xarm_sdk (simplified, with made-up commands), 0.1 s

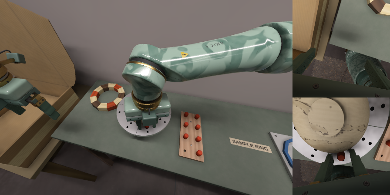R 414 36 101, -1 0 -100, 29 -96 0, 36. L 379 370 149, 0 0 -100, 0 -100 0, 110. Base. Camera 248 12 430, 65 10 -76, 15 -99 0
right.set_servo_cartesian([413.8, 35.9, 100.9, -179.8, 0.6, 16.8])
right.set_gripper_position(282)
left.set_servo_cartesian([379.0, 370.4, 148.7, -179.8, 0.1, 0.1])
left.set_gripper_position(850)
base.move(0.0, 0.0, 0.0)

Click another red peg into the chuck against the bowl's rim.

right.set_servo_cartesian([414.6, 26.9, 121.5, -179.8, 0.6, 17.1])
left.set_servo_cartesian([378.8, 370.2, 148.7, -179.9, 0.1, 0.1])
base.move(0.2, 0.1, 0.0)
